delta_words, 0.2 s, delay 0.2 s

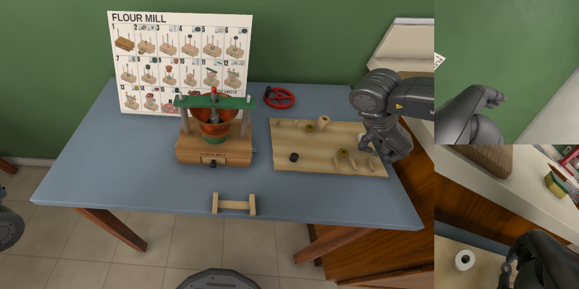R 425 463 323, 0 100 1, 93 0 -37, 8, tips 18 30 107, 18 62 108, 6 45 65, -10 42 58, -22 42 52. L -424 168 203, 0 -100 0, 20 0 -98, 96, tips 15 11 123, 21 -104 125, 4 -105 125, -12 -105 122, -28 -103 103. Base. Head 4 45. Camera 1291, -1 79 62, 100 1 0

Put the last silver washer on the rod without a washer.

R left 54 up 33 away 6 ccw 18 close 8t500504498i500495498m500500500r500500500l500500500 L right 0 tipaway 0t500500500i500500500m500499500l500500501 B500500500
